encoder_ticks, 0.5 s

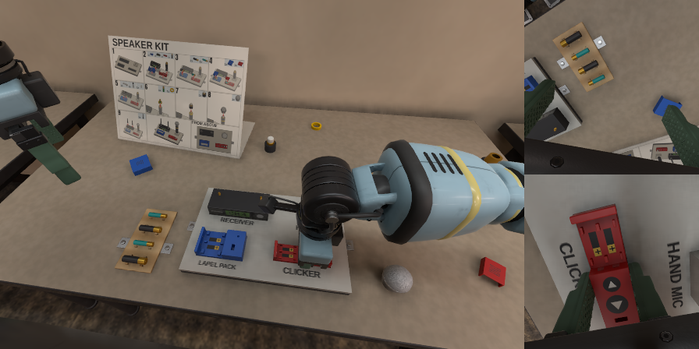R joints 113 24 -95 116 -100 86 3, 399 -54 35, 0 0 -100, 100 0 0, 35. L joints 143 71 -93 116 106 -104 6, 420 360 240, -1 0 -100, 66 75 -1, 110. Torso joints 364. Base. Camera 207 10 483, 66 9 -75, 13 -99 0
3329,2322,967,3370,914,3026,2079,35,3680,2856,991,3369,3253,865,2112,110,364,0,0,2048

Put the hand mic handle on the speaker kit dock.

3329,2322,967,3370,914,3026,2079,49,3680,2856,991,3369,3253,865,2112,110,364,0,0,2048
